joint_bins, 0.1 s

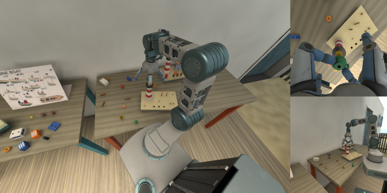R joints 89 -83 3 106 -1 71 -149, 396 -197 242, 0 1 -100, -81 58 0, 30, tips 0 -23 128, 97 0 156, 0 26 128, -98 0 155. Torso joints 592. Base. Head -35 54. Camera -1 121 754, 48 -34 -81, -58 -82 0

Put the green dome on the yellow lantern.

129 127 130 131 128 123 128 24 128 128 128 128 128 128 128 128 128 128 128 128 128 128 128 128 128 128
